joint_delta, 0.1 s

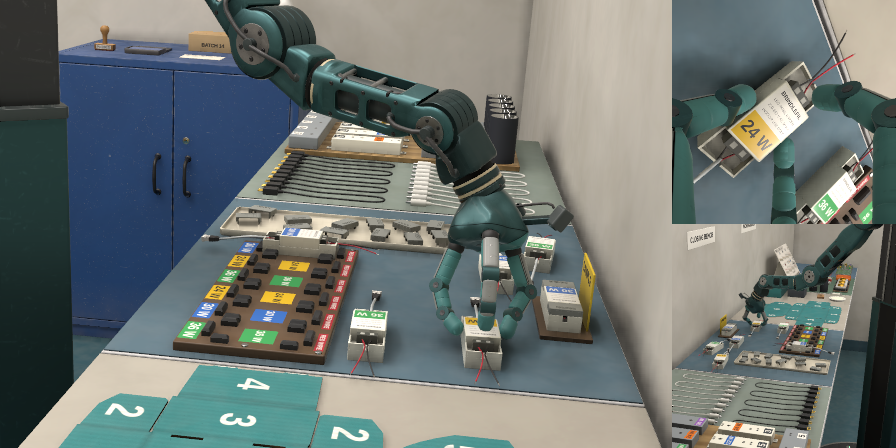R joints 63 35 48 12 -50 107, 296 -534 38, -29 -42 -86, -96 14 26, 49, tips 0 -33 152, 29 17 152, -28 16 152. Torso joints 769. Base. Camera -401 -1351 462, 49 82 -28, 86 -50 5

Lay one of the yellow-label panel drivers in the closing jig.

R500500500500500500496t500502500i496498501m502499500 B500500500
